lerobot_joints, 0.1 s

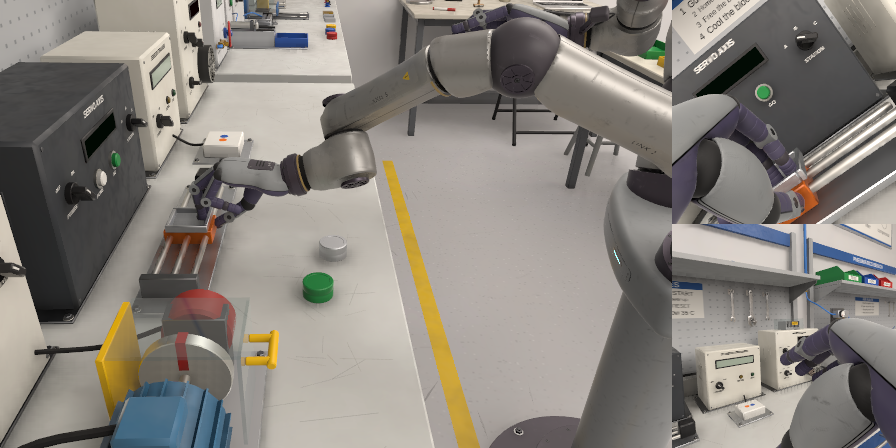R joints -55 16 137 67 -70 -6, 420 -42 1071, 73 35 -59, 67 -54 52, 106, tips 16 -12 136, 28 115 137, 6 116 138, -18 116 134. L joints -2 59 68 43 -32 -53, 798 273 846, 56 14 -82, -79 -20 -57, 13, tips 16 -38 137, 24 -67 138, 5 -67 137, -11 -29 83. Camera 381 1009 1298, 24 -84 -49, -96 -28 2
{"right_j1.pos": -55.3, "right_j2.pos": 15.7, "right_j3.pos": 137.4, "right_j4.pos": 67.0, "right_j5.pos": -70.3, "right_j6.pos": -5.9, "right_grip.pos": 100, "right_thumb_x.pos": 16.4, "right_thumb_y.pos": -12.1, "right_thumb_z.pos": 135.7, "right_index_x.pos": 28.4, "right_index_y.pos": 114.7, "right_index_z.pos": 137.3, "right_middle_x.pos": 5.5, "right_middle_y.pos": 115.8, "right_middle_z.pos": 137.9, "right_ring_x.pos": -17.6, "right_ring_y.pos": 115.8, "right_ring_z.pos": 133.9, "left_j1.pos": -1.8, "left_j2.pos": 59.1, "left_j3.pos": 68.1, "left_j4.pos": 42.7, "left_j5.pos": -31.6, "left_j6.pos": -53.4, "left_grip.pos": 12, "left_thumb_x.pos": 16.2, "left_thumb_y.pos": -37.6, "left_thumb_z.pos": 137.2, "left_index_x.pos": 23.8, "left_index_y.pos": -66.8, "left_index_z.pos": 138.2, "left_middle_x.pos": 5.5, "left_middle_y.pos": -67.0, "left_middle_z.pos": 136.9, "left_ring_x.pos": -10.9, "left_ring_y.pos": -29.2, "left_ring_z.pos": 83.5}

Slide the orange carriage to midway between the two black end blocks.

{"right_j1.pos": -55.3, "right_j2.pos": 15.7, "right_j3.pos": 137.4, "right_j4.pos": 67.0, "right_j5.pos": -70.3, "right_j6.pos": -5.9, "right_grip.pos": 100, "right_thumb_x.pos": 16.4, "right_thumb_y.pos": -12.1, "right_thumb_z.pos": 135.7, "right_index_x.pos": 28.4, "right_index_y.pos": 114.7, "right_index_z.pos": 137.3, "right_middle_x.pos": 5.5, "right_middle_y.pos": 115.7, "right_middle_z.pos": 137.9, "right_ring_x.pos": -17.6, "right_ring_y.pos": 115.8, "right_ring_z.pos": 133.9, "left_j1.pos": -1.1, "left_j2.pos": 58.3, "left_j3.pos": 69.1, "left_j4.pos": 39.4, "left_j5.pos": -29.8, "left_j6.pos": -51.4, "left_grip.pos": 12, "left_thumb_x.pos": 16.2, "left_thumb_y.pos": -36.6, "left_thumb_z.pos": 137.2, "left_index_x.pos": 23.8, "left_index_y.pos": -67.8, "left_index_z.pos": 138.2, "left_middle_x.pos": 5.5, "left_middle_y.pos": -68.0, "left_middle_z.pos": 136.9, "left_ring_x.pos": -10.9, "left_ring_y.pos": -29.9, "left_ring_z.pos": 83.9}
